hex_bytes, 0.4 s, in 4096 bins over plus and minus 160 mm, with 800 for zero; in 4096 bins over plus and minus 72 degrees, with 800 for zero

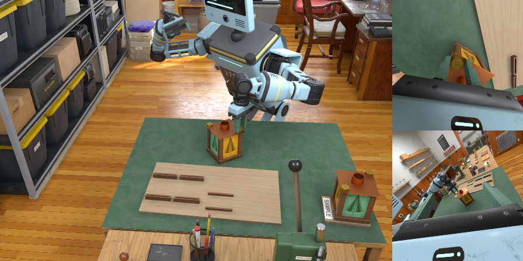R -103 611 1825, 21 7 -98, -92 35 -17, 110. L 171 875 1366, 0 100 -1, -71 -1 -71, 33. Base. Camera 1028, -1 54 84, 100 2 0

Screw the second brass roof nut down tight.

8008008008008008000008008048037FD8017B1FFF800800800
